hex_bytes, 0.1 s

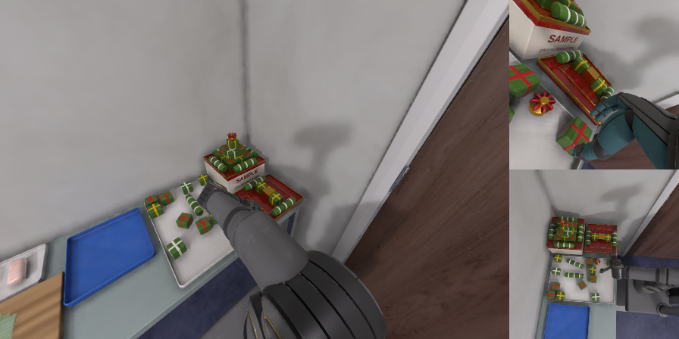R -30 494 378, 0 100 1, 76 -1 65, 53, tips 13 7 105, 18 72 106, 3 72 106. Base. Camera 560, 0 59 80, 100 0 0

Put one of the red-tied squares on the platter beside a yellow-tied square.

8007F8833800800800578800800800800800800800800800800800800
